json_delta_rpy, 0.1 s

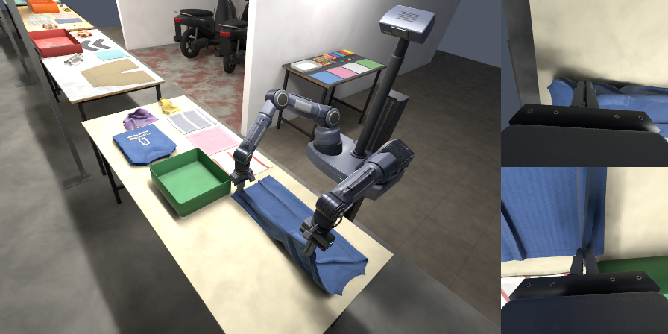R 594 -254 45, 0 0 -100, 100 0 0, 5. L 690 250 200, 15 0 -99, -1 -100 0, 4. Base. Camera 1254 502 1045, -53 -56 -64, -77 64 8

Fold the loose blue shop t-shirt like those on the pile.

{"left": {"position": {"x": -6.4, "y": -0.2, "z": 0.8}, "grip": 0.00}}
